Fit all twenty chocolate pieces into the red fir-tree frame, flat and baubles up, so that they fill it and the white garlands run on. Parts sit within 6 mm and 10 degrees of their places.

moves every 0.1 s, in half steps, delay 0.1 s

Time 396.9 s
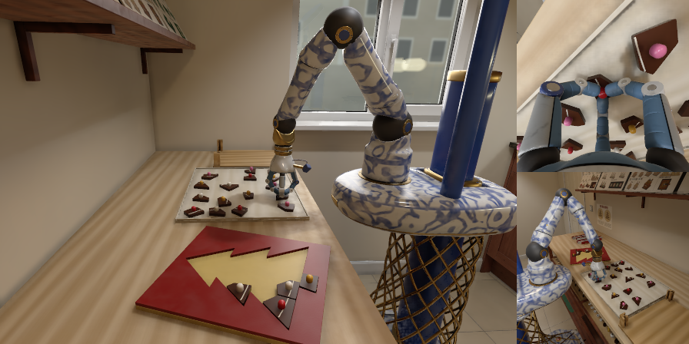C519 R521605496500600500409500458010t500487632i511506632m488507632e551477458

hold
hold
R500474498500504500500
R500448488500508500500e544476478
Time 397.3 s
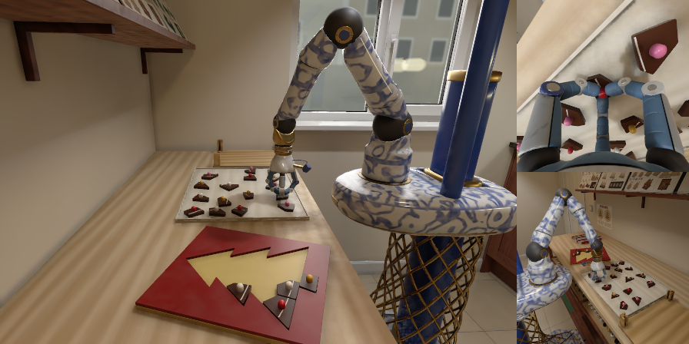C519 R521604496500600500409500459010t500487632i511506632m488507632e551477458

R500448450500518500500i497498498e558478454
R498460412502532500500i496498498m504498497e564486438
R498476388502542500500t500503498i496498497e562500426
R498492378500548500500e554514422
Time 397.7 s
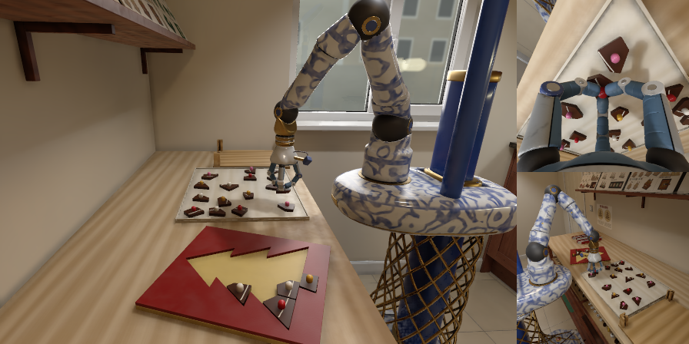C519 R520594482500600500403500476010t500487632i511506632m489506632e563472449

R498500374498554498500m504497497e552524424
R498500374498558498500i496498498e552530426
R498500374500560500500e554534428
R498500374500560500500e552540432
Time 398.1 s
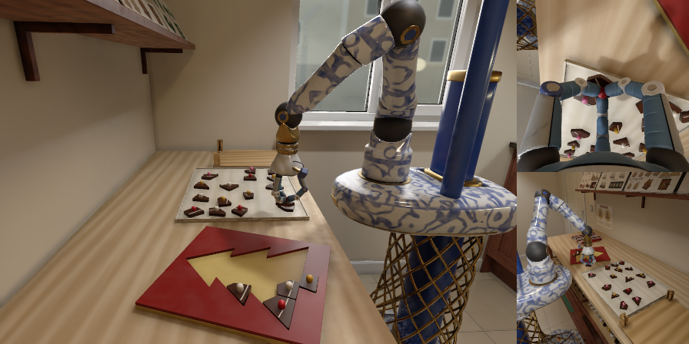C519 R520593454500600501402500518010t500487632i511506632m488506632e576477432

R496502374498560500500e548544440
R496502374498560500500e544548446
R496500374498558500500e540550450
R496500374498556500500e532550456
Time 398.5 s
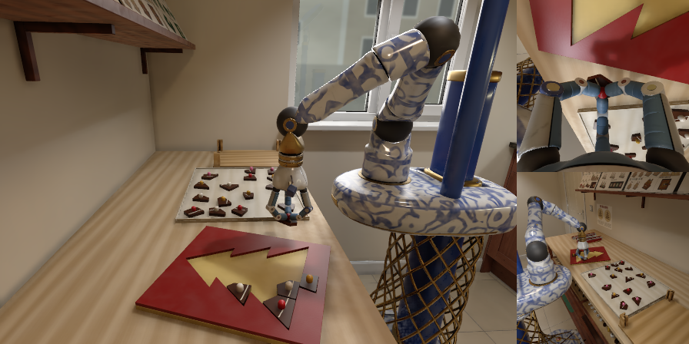C519 R519593426500600501419500559009t500487632i511506632m488506632e587487417

R496502378498552500500e524550462
R496502382498546500500
R496504396498538500500
R496508416498528500500
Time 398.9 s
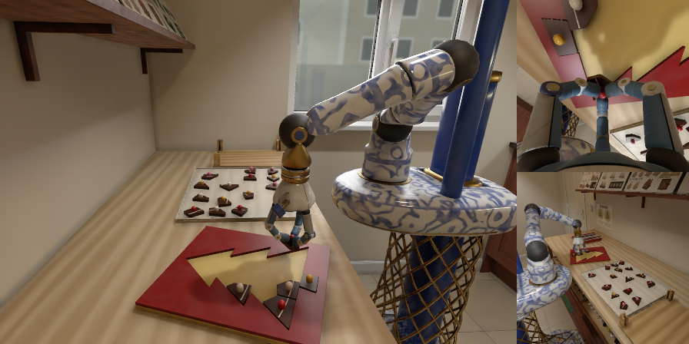C519 R518593399500600501446499584009t500487632i511506632m488506632e593499409

R496516444498518500500
R496524472498508500500
R498516490
hold
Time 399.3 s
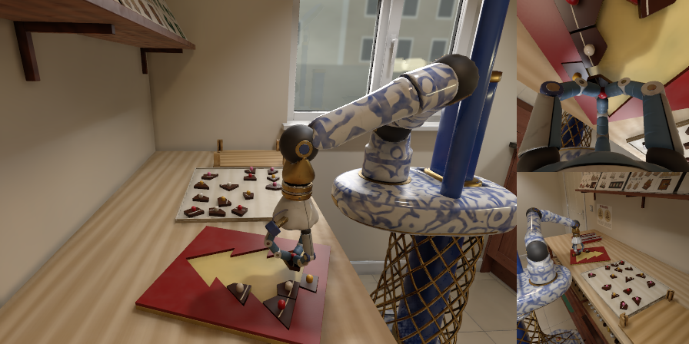C519 R518597389500600501456499590009t500487632i511506632m488506632e592505405

R500500502498502500500
hold
R498502500
R500508500498500502500e504508496
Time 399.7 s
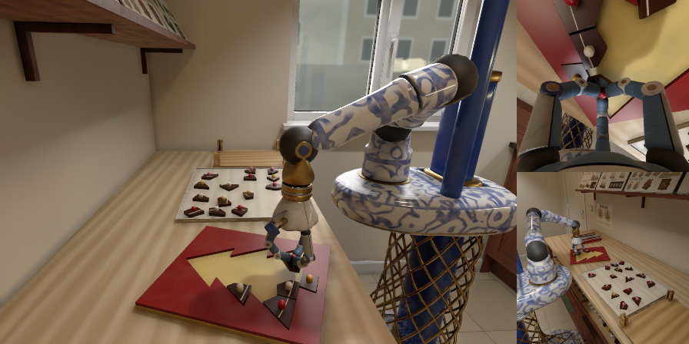C519 R518597389500600500457500590009t500487632i511506632m488506632e592505405

R500514500i497497498m505498497
R500516500498500502500
R500516500
R502516500
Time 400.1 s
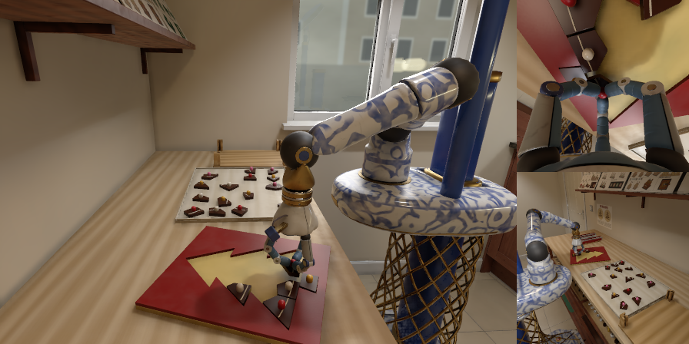C519 R518601389499600499457501590010t500487632i511506632m489506632e592507405

R502516500
R500512498
R500506498
R502502496500502500500
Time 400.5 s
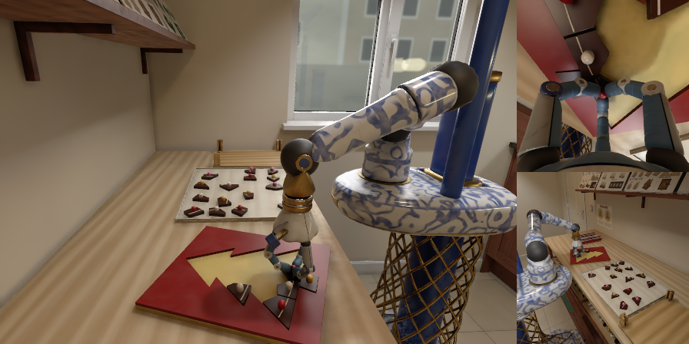C519 R518604388499600499457501590009t500487632i511505632m489506632e592508404

R502502496t500502499i497498498m503498498
Rt500501499i499499499m501499499
Rt500499500i501500500m499500500
Rt500499500i501501500m499501500
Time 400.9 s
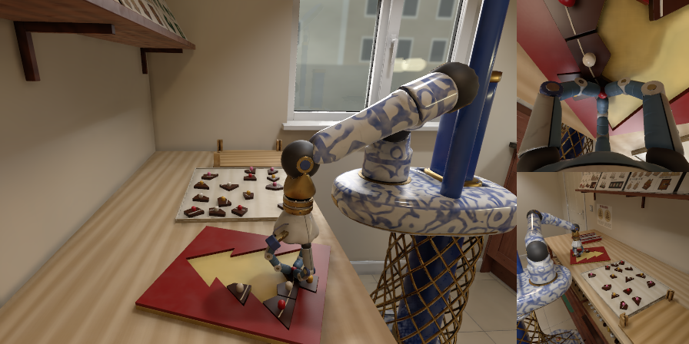C519 R518604388499600499458501591010t500487632i512506632m488506632e592509404

Rt500498500i502501500m498501500
hold
Rm499501500
Rt500499500i501501500
hold
Ri501501500
Ri501501500m499500500
hold
Rt500499500
R500494500t500498500i501501500m499501500
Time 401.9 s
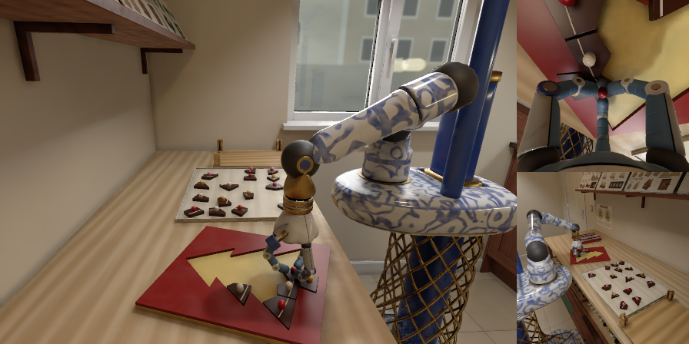C519 R518604388499600499458501591017t500484632i515508632m486508632e592509404

R500474504500498500500
R498456512500494500500
R490454544500482500500e500466516
R480462578502472500500e488462520
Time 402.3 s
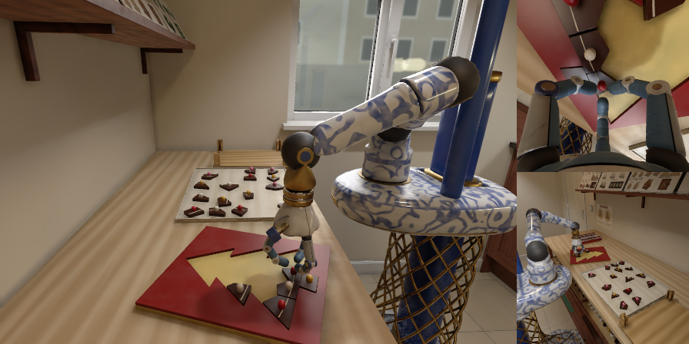C519 R518599389499600498456501590020t500482632i516509632m485509632e593505405

R474478600502462500500e474458526
R472492612500456500500e462460530
R472498614500452500500e456464532
R472498614502446500500e450466534
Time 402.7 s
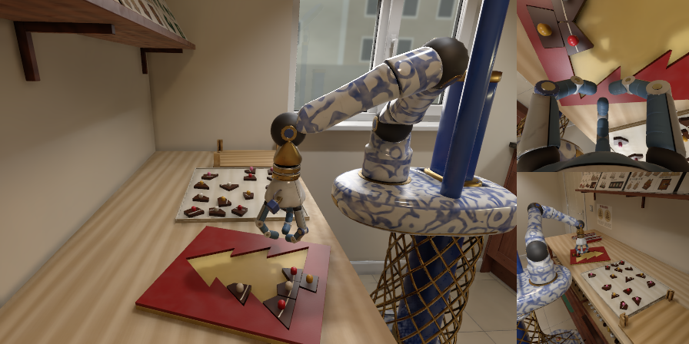C519 R513594410499600498433501574020t500482632i516509632m485509632e587496411

R472498616502444500500e446468540
R472500616502442500500e442470544
R472500614502442502500e440474548
R470498614502442502500e440478552
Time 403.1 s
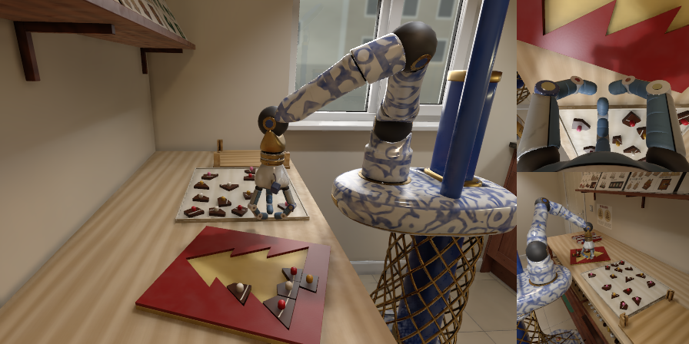C519 R507594435500600499409500540020t500482632i516509632m485509632e575489420

R470498614502442500500e438482556
R472500614502442500500e438486560
R472500614500444500500e440490562
R472498614500448500500e442494564
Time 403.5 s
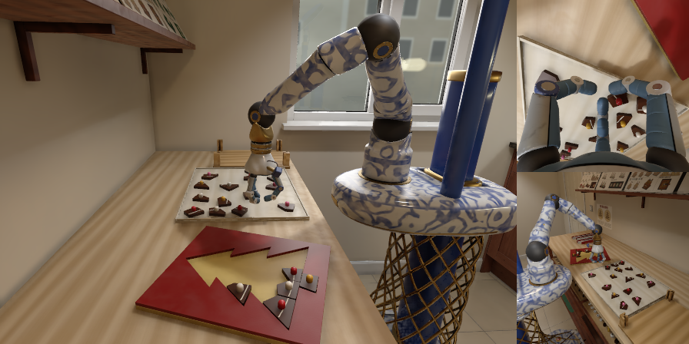C519 R501594461500600499400500497020t500482632i516509632m485509632e561484433

R472498610502454502500e446498564
R472500604502460502500e452502562
R478504590502466500500e458508554
R482506574500476500500e464510544
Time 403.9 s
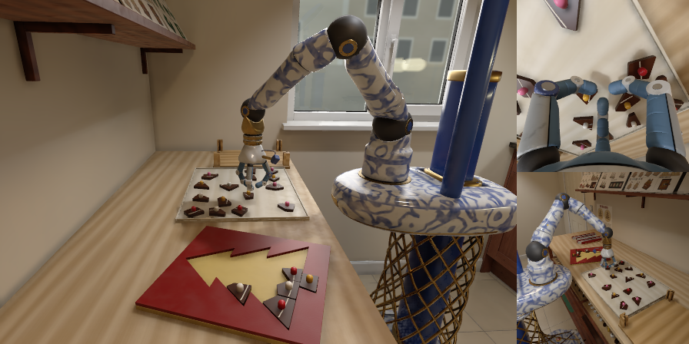C519 R495594486500600500407500462020t500482632i516509632m485509632e549484448

R488514546500486502500
R494522524502492502500
R498516508
hold
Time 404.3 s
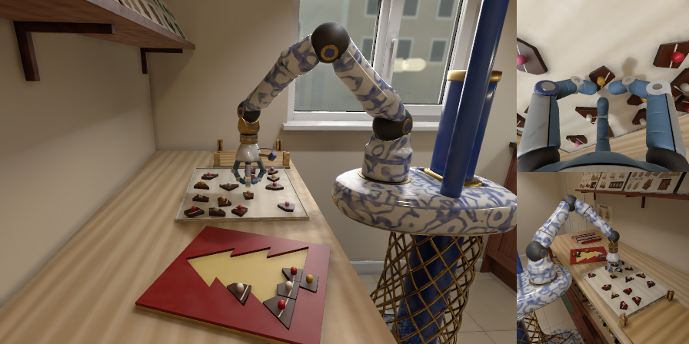C519 R492597497500600500413500450020t500482632i516509632m485509632e543486455

hold
hold
hold
R500512500
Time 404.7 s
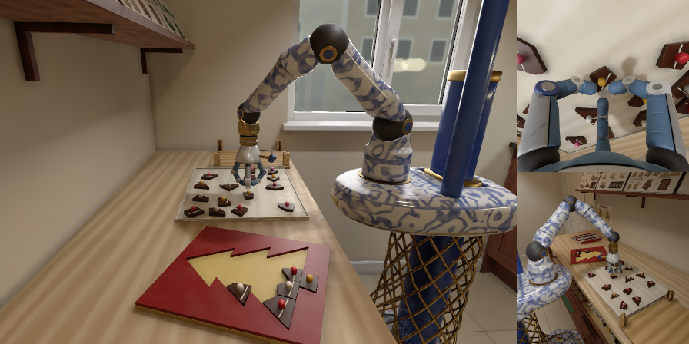C519 R492598497500600500413500450020t500482632i516509632m485509632e542486455

R500526502
R500530502
R502526500
R502518500
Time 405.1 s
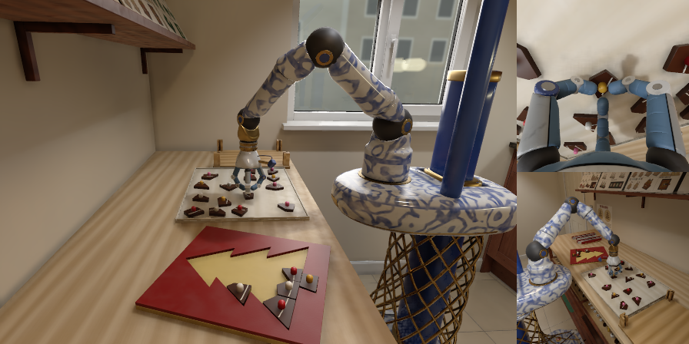C519 R492603498500600500413500450020t500482632i516509632m485509632e540489455

R500510500
hold
hold
Rt500503500i498499500m502499500
Rt500505500i496498500m504498500
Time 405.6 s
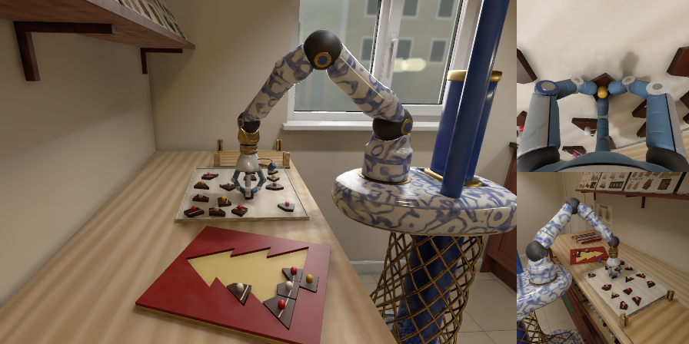C519 R492605498500600500413500450020t500482632i516509632m485509632e539490456

Ri496498500
Rt500504500i496498500m504498500
Rt500504500i496498500m504498500
Rt500499500i499499499m501499499
Rt500501498i496498497m503498497
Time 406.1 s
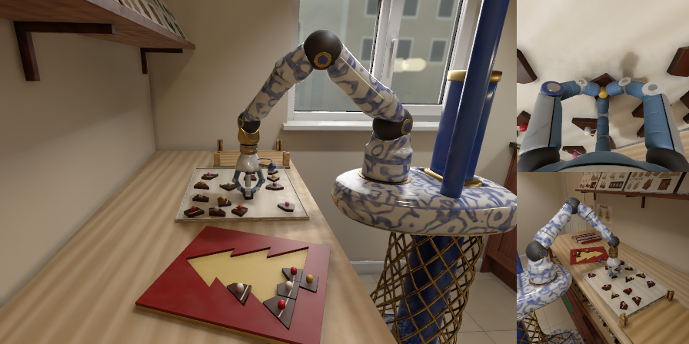C519 R492605498500600500413500450010t500487633i512507633m488507633e539490456

Rt500503497i495497495m505497496
hold
Ri495497497
hold
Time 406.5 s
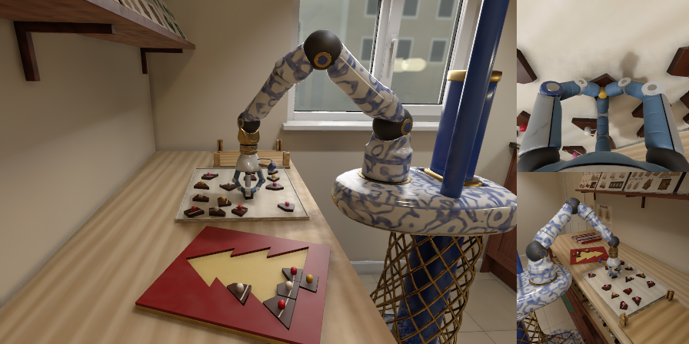C519 R492605498500600500413500450009t500487632i511506631m489506632e539490456

hold
R500474498500502500500
R502450488500504500500
R508448456500512500500e538476466
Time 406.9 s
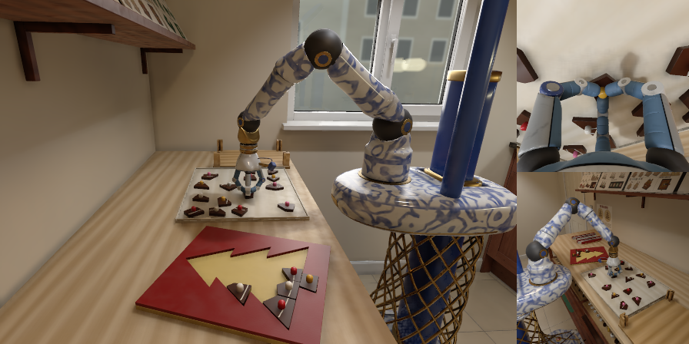C519 R492603497500600500413500451009t500487632i511506632m489506632e540489455

R512460422500520500500e548482446
R516476398500524498500e552488438
R518490388500528498500e550496436
R520498382500532498500e550502436
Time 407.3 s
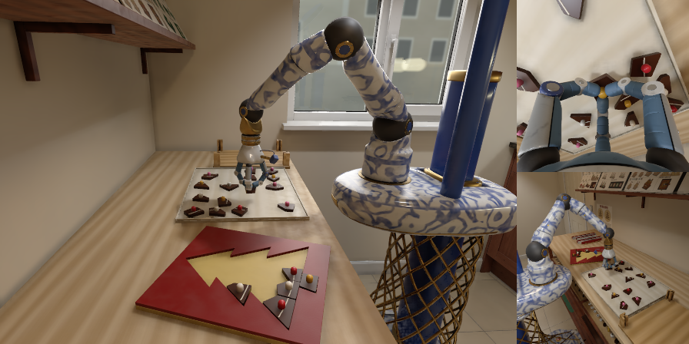C519 R494594482500600500407500463009t500487632i511506632m489506632e550484445

R520500382500534500500e550508438
R518500384498534500500e550512440
R518500384498536500500e550518444
R518500382500538498500e550520448
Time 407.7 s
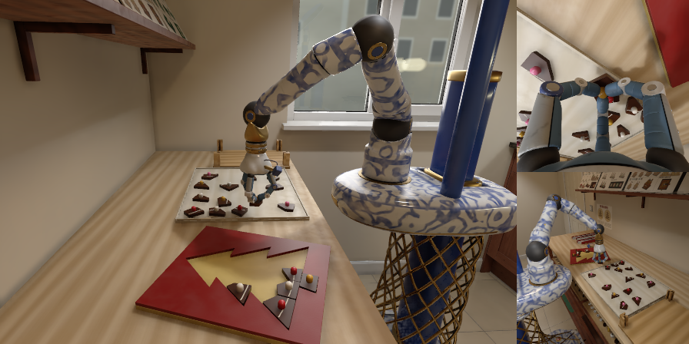C519 R498593456500600500401500487009t500487632i511506632m489506632e562485431

R518500382500538500500e548524450
R518500384498536500500e546526454
R518500384498536500500e542528458
R518500384498536500500e538532460
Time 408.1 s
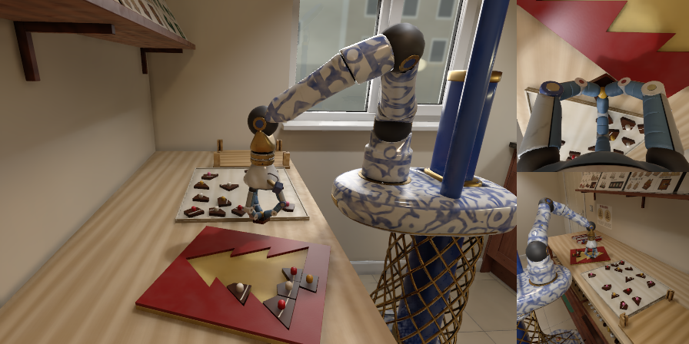C519 R502593429500600501401500516009t500487632i511506632m489506632e573491419

R518500384500534500500
R518500388500530500500
R516500392498526500500
R514502406498520500500e512534478
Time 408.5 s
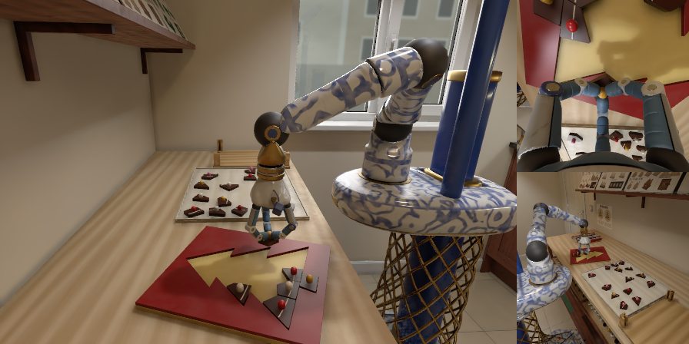C519 R506593403500600501408499540009t500487632i511506632m489506632e581499411

R512506424498516500500e508532480
R506514452498510500500e502524488
R502520478498504500500e496518492
R500514492498502500500
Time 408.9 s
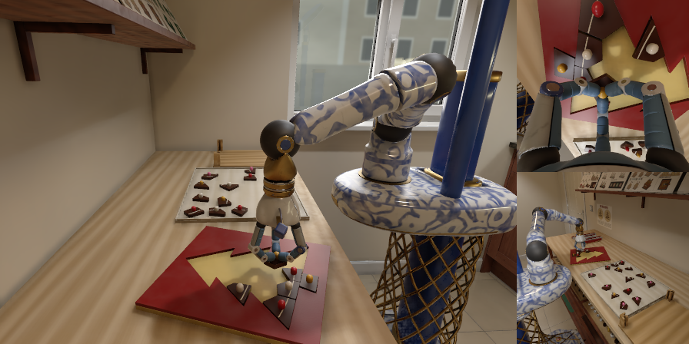C519 R509595386500600501414499551009t500487632i511506632m489506632e583506407

R500504498
hold
hold
hold
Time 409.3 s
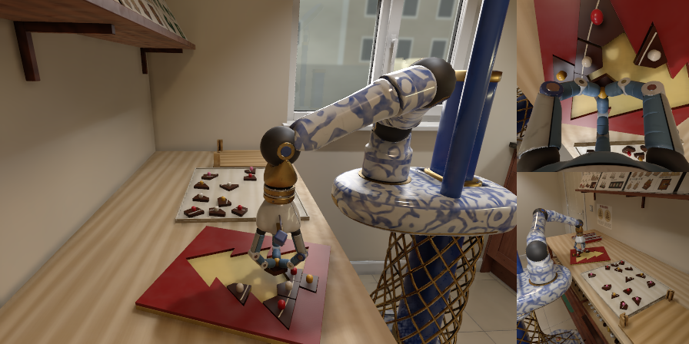C519 R509597385500600500414500552009t500487632i511506632m489506632e583507406

R500510502498500500500
R500518502498498502500
R500518502
R500516502
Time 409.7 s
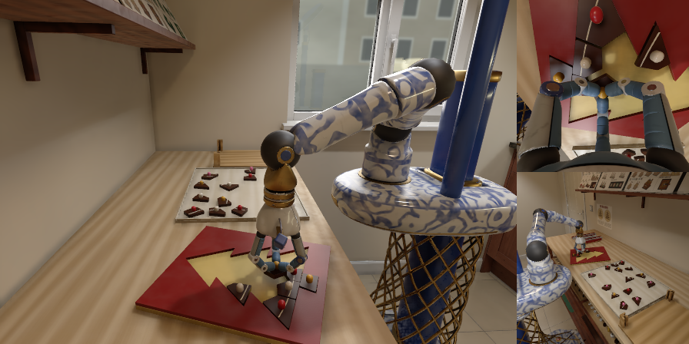C519 R509600385499600499414500551009t500487632i511506632m489506632e582507406

R500516500
R500516500
R502510500
R504506500
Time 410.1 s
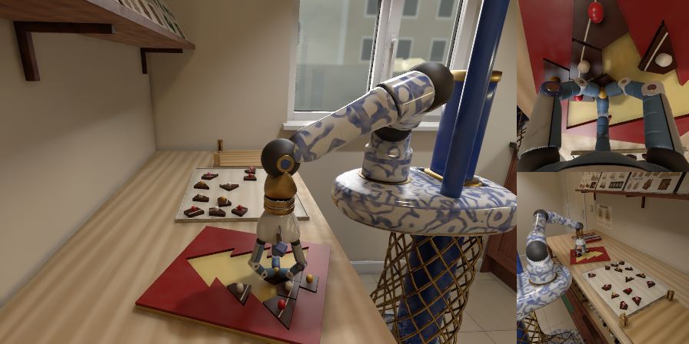C519 R509603385499600499414500551009t500487632i511506632m489506632e582509406

R504504500
R504502500i497498499m503497498
Rt500501499i499499499m501499499
Rt500499500i501500500m500501500
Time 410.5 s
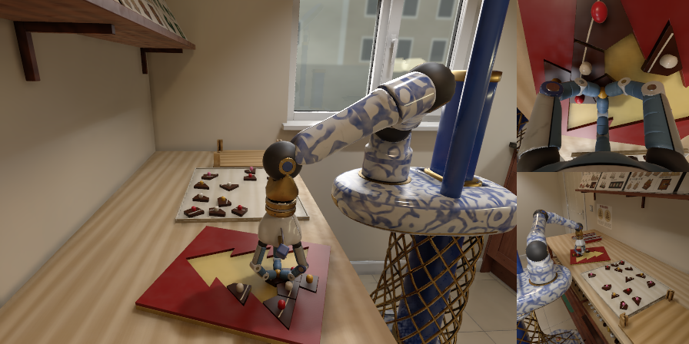C519 R510604385499600499414500551010t500487632i511506632m489506632e582509406

Rt500498500i501501500m499501500
Rt500498500i501501500m498501500
Rt500498500i501501500
Rt500499500
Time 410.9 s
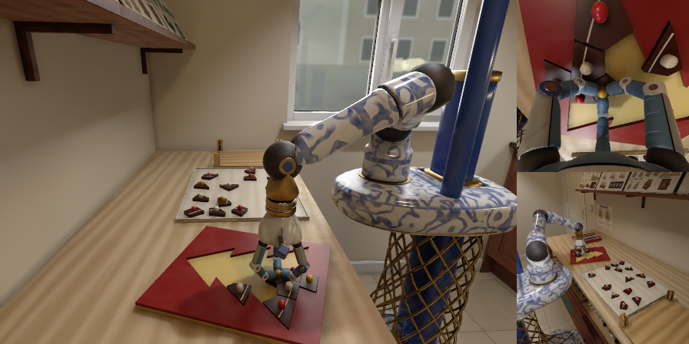C519 R510604385499600499414500551014t500485632i513507632m487507632e582509406

Ri502501500m499501500
Rt500499500
Ri501501500
Rt500499501
hold
Rm499500500
R500496502t500499500i501501500m498501500
R498474504
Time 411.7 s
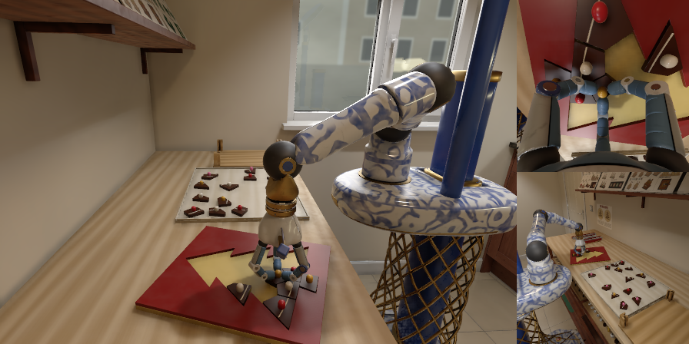C519 R510604385499600499414500551018t500483633i514508633m486508632e582509406

R494452514500502500500
R480452546500504500500e494470516
R462464580500506498500e478474520
R452480602500508498500e462480522
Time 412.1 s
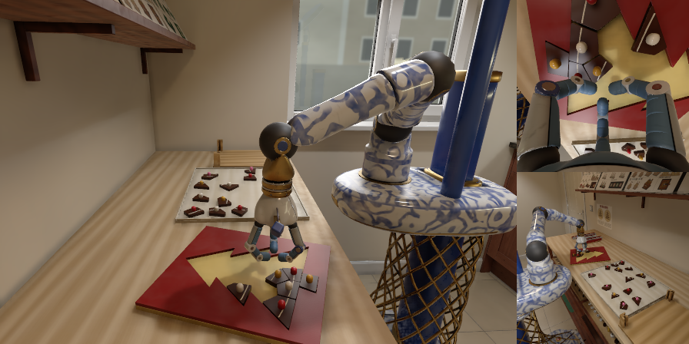C519 R506595392499600499415500553020t500482633i515509633m484509632e582504408

R448492610500508500500e454484524
R448498612502510500500e448490526
R448500612502510500500e444494528
R446500614500510500500e440498530
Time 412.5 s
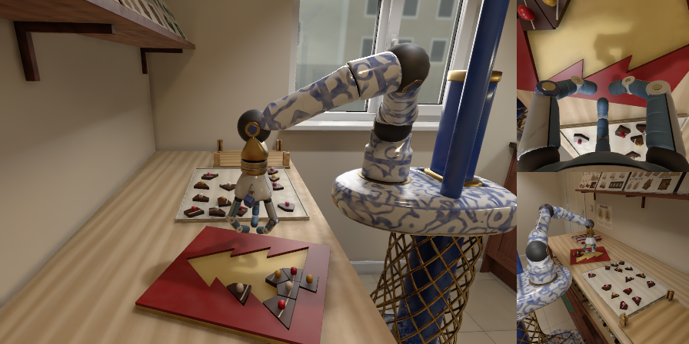C519 R495594417500600499419500559020t500482633i515509633m484509632e572500413

R446500614500512500500e438502534
R446500612502512500500e436506538
R448500612502512500500e436508542
R448500612500512500500e434512546
